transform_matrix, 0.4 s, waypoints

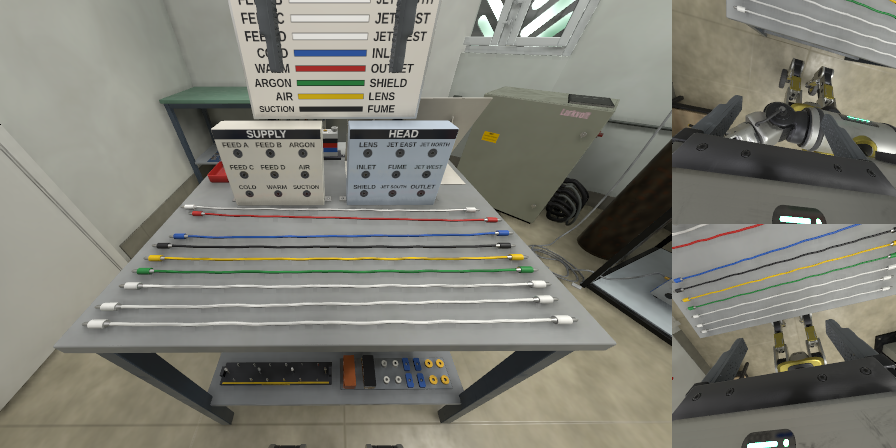R 403 0 388, 0 0 -100, 0 -100 0, 110. L 158 233 421, 1 -1 -100, 2 -100 1, 110. Base. Head 0 40. Camera 125 0 405, 76 0 -64, 0 -100 0
right matrix: 1.000 0.000 0.000 0.403 0.000 -1.000 0.001 0.000 0.000 -0.001 -1.000 0.388; gripper: 0.110
left matrix: 1.000 0.018 0.008 0.158 0.018 -1.000 -0.010 0.233 0.008 0.010 -1.000 0.421; gripper: 0.110
base: 0.000 0.000 0.000
head: 0.001 0.701

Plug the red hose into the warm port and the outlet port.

left matrix: 0.911 0.379 0.164 0.199 0.409 -0.884 -0.228 0.322 0.058 0.275 -0.960 0.399
